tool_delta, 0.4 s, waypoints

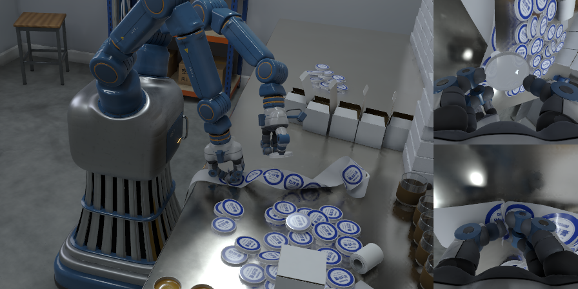R 85 787 1219, 25 97 -5, 95 -25 -20, 0, tips 0 -10 107, 15 8 111, -15 8 111. L 210 683 1199, 11 83 -55, 16 -56 -81, 46, tips 0 36 108, 16 -36 110, -16 -29 108. Camera 803, 3 49 87, 100 -6 0

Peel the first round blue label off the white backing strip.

R500500501t500502499i500498499m500498499 L489511543499499501485t500493497i497506499m504504498
